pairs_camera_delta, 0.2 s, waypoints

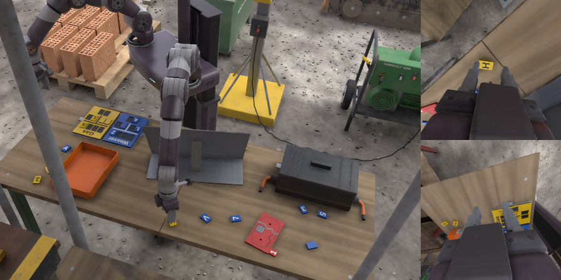R -730 -213 1725, -4 72 70, 36 -64 68, 50. L -154 271 1466, -6 71 70, -40 -66 64, 50. Base. Camera 1270, 5 -72 -69

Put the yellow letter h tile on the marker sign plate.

R: position x=+0 y=+0 z=+0 | L: position x=+9 y=+8 z=+0 rotation rx=-0.3 ry=+0.2 rz=-0.7 | base forward=+0 left=+0 turn_left=+0.0
